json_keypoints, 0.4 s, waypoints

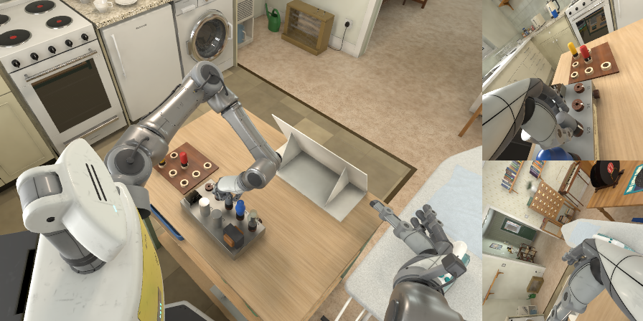R 617 -40 604, 5 99 -10, 89 -9 -44, 104, tips 9 -10 133, 25 112 135, 7 113 135, -11 113 131. L 364 375 115, 1 3 -100, 89 -46 0, 28, tips 15 -30 133, 27 -74 135, 6 -74 135, -11 -47 60. Camera 250 -283 1116, 15 63 -76, 98 -22 1
{"right": {"points": [610.4, -159.0, 616.2, 561.5, -34.0, 630.8, 672.1, -45.6, 576.7], "thumb": [8.8, -10.0, 133.1], "index": [24.9, 112.2, 134.9], "middle": [6.5, 112.7, 135.3], "ring": [-11.4, 113.1, 131.3]}, "left": {"points": [363.1, 372.0, 235.0, 385.4, 364.1, 114.9, 342.8, 386.0, 115.1], "thumb": [15.3, -30.1, 133.4], "index": [26.6, -74.4, 135.3], "middle": [5.9, -74.1, 135.2], "ring": [-10.7, -46.8, 60.2]}}

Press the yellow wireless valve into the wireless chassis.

{"right": {"points": [610.2, -158.9, 616.3, 561.3, -33.9, 630.9, 671.9, -45.6, 576.7]}, "left": {"points": [363.0, 371.9, 237.3, 388.9, 362.0, 117.2, 339.1, 387.7, 117.5], "thumb": [14.5, -24.8, 133.7], "index": [25.5, -77.2, 135.3], "middle": [6.9, -77.3, 135.2], "ring": [-10.6, -43.3, 70.1]}}
